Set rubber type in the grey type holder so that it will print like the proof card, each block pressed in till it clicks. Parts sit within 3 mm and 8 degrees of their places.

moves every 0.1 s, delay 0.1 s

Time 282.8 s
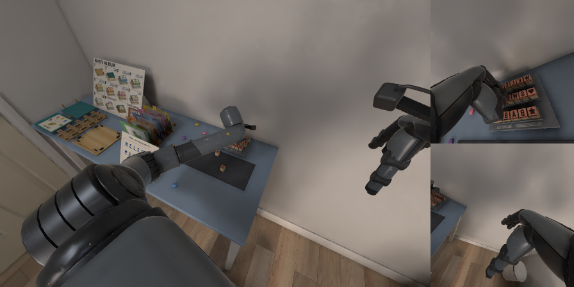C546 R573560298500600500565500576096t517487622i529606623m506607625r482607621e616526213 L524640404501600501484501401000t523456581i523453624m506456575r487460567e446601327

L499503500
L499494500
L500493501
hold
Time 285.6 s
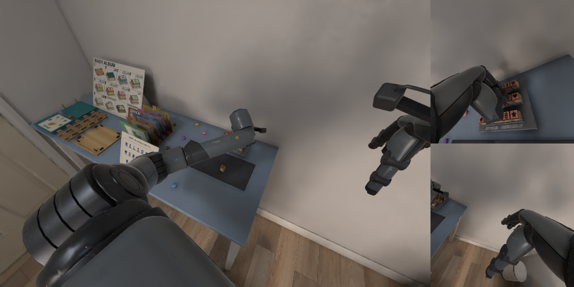C546 R573560298500600500565500576096t517487622i529606623m506607625r482607621e616526213 L532640399501600501484501401000t523457581i523454624m506456575r487460567e451602327

hold
L498503500
L500494500
L508492497
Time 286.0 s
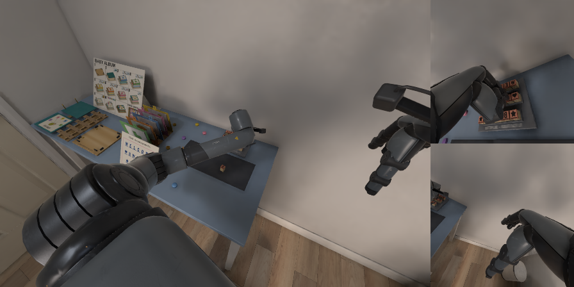C546 R573560298500600500565500576096t517487622i529606623m506607625r482607621e616526213 L532640399500600500484500401000t523457581i523453624m506456575r487460567e451602327

L515493493
L511499493
L504505497
L500509500
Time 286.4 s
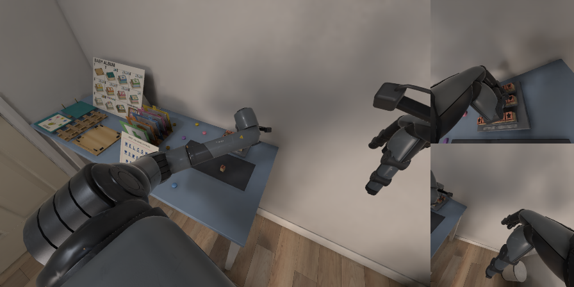C546 R573560298500600500565500576096t517487622i529606623m506607625r482607621e616526213 L536639397500600500484500401000t523457581i523453624m506456575r487460567e454603327

L499510500
L498509499
L498512497
L498514498
